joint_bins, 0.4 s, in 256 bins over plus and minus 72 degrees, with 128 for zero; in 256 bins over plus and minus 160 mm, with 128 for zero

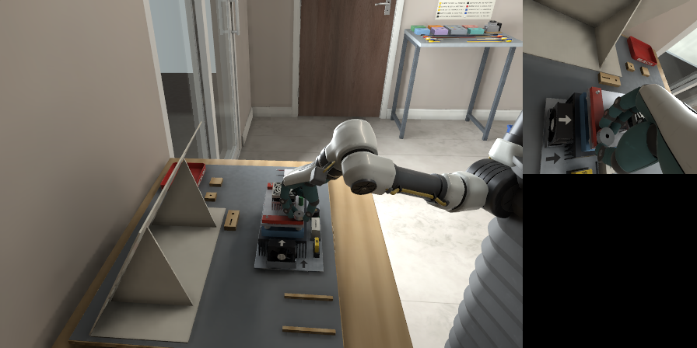R joints 18 -9 93 -35 -84 43, 505 -252 953, 0 0 -100, 68 -73 0, 18, tips 15 29 124, 24 62 125, 7 62 125, -10 40 66, -21 39 59. Torso joints 454. Base. Camera 703 396 1466, -15 -84 -52, -98 19 -2

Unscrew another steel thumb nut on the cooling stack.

122 152 145 197 131 58 0 128 135 126 127 123 126 128 124 127 128 128 124 128 128 125 128 128 128 128
